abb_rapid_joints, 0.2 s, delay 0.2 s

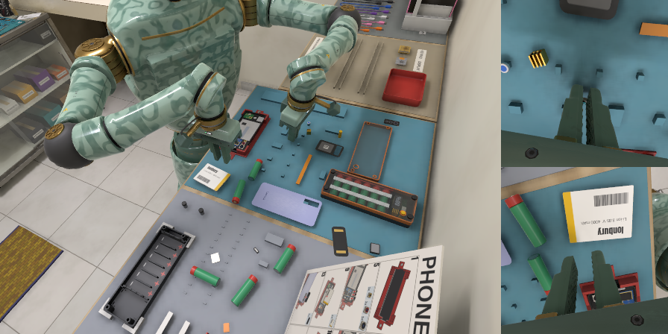R joints 104 33 -78 110 138 -125 3, 481 -114 72, -1 1 -100, -88 -48 0, 17. L joints 102 30 -86 100 134 -114 -52, 500 104 22, -12 -5 -99, 35 -94 0, 6. Torso joints 199. Base. Camera 941 -293 610, -56 31 -77, 57 81 -9
T_ROB_R: MoveAbsJ [103.7,32.5,-77.9,109.5,137.6,-125.3,2.8], vmax, fine, tool0;
T_ROB_R: g_MoveTo 17.0;
T_ROB_L: MoveAbsJ [102.4,30.0,-85.6,99.6,133.6,-114.4,-51.7], vmax, fine, tool0;
T_ROB_L: g_MoveTo 6.0;
Set_torso [198.6];
Set_base [0.0,0.0,0.0];

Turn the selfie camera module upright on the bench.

T_ROB_L: MoveAbsJ [101.2,30.1,-85.6,99.7,132.2,-113.8,-52.1], vmax, fine, tool0;
T_ROB_L: g_MoveTo 5.8;
Set_base [0.0,-0.1,0.0];
